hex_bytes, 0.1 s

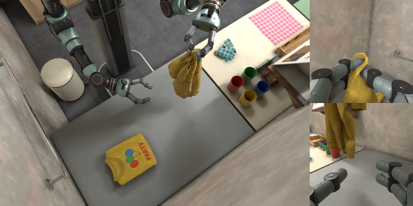R -25 1006 401, 97 17 -18, -18 0 -98, 43, tips 0 -30 145, 12 30 146, -12 30 146. L 135 647 398, -35 20 -91, -93 0 36, 0, tips 0 4 143, 12 -5 145, -12 -9 146. Base. Camera 1197, 1 94 33, 100 -1 0

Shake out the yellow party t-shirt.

81486D86D800800800BAE80085E7E28007CD7F18007CD7F18137CB83F800800800FFF800800800800800800800800800800800800
